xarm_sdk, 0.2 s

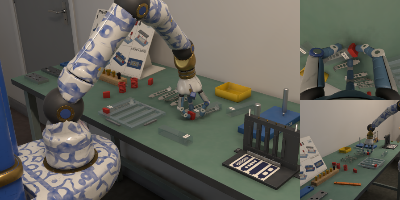R 561 -32 26, 17 -3 -99, -36 93 -9, 43, tips 0 -32 147, 21 12 146, -28 17 147. Base. Camera -448 -943 663, 61 69 -40, 74 -67 -4
arm.set_servo_cartesian([560.5, -31.6, 25.7, -174.8, 8.2, -158.2])
arm.set_gripper_position(260)
arm.move_thumb(0.0, -32.3, 146.5)
arm.move_index(21.3, 12.1, 146.5)
arm.move_middle(-27.6, 16.9, 147.1)
base.move(0.0, 0.0, 0.0)

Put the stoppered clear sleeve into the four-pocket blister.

arm.set_servo_cartesian([560.6, -31.8, 25.6, -174.8, 8.3, -158.2])
arm.set_gripper_position(256)
arm.move_thumb(0.0, -32.9, 146.5)
arm.move_index(21.4, 12.1, 146.4)
arm.move_middle(-27.4, 16.6, 147.0)
